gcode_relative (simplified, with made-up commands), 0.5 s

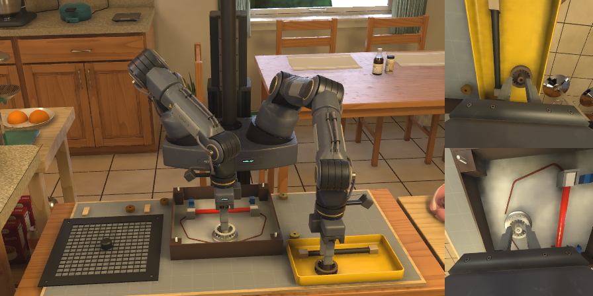R 544 -18 815, 0 0 -100, -100 -6 0, 28. L 683 232 809, 0 0 -100, 100 6 0, 28. Base. Camera 1688 1 1592, -90 -2 -44, -1 100 -2

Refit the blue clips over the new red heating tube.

T1 G91 G1 X-38.7 Y-25.9 Z8.6
T2 G91 G1 X-89.8 Y-51.3 Z13.3
